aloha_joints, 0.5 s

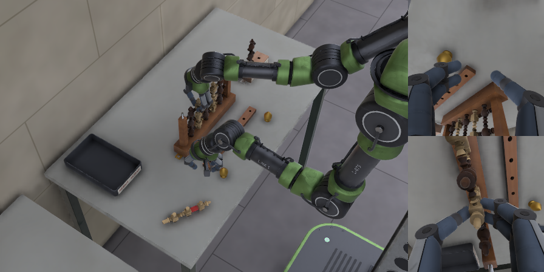R joints -27 40 49 -26 -59 -138, 692 50 157, -2 -1 -100, -99 14 1, 11, tips 0 -14 143, 12 14 145, -12 13 145. L joints -2 2 94 -18 -58 -133, 560 208 86, 12 -17 -98, 82 58 0, 44, tips 0 31 146, 12 -30 147, -12 -30 146. Torso joints 742. Base. Camera 9 1022 1481, 35 -52 -78, -83 -56 0
[-0.041, 0.032, 1.634, -0.321, -1.009, -2.328, 0.35, 0.000, 0.031, 0.146, 0.012, -0.030, 0.147, -0.012, -0.030, 0.146, -0.478, 0.702, 0.863, -0.449, -1.029, -2.400, 0.08, 0.000, -0.014, 0.143, 0.012, 0.014, 0.145, -0.012, 0.013, 0.145, 0.742, 0.000, 0.000, 0.000]

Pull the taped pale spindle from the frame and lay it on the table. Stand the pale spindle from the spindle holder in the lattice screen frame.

[-0.053, 0.036, 1.632, -0.315, -1.013, -2.347, 0.34, 0.000, 0.031, 0.145, 0.012, -0.030, 0.147, -0.012, -0.030, 0.146, -0.479, 0.693, 0.882, -0.445, -1.042, -2.405, 0.00, 0.000, -0.001, 0.137, 0.012, 0.000, 0.139, -0.012, 0.001, 0.140, 0.742, 0.000, 0.000, 0.000]
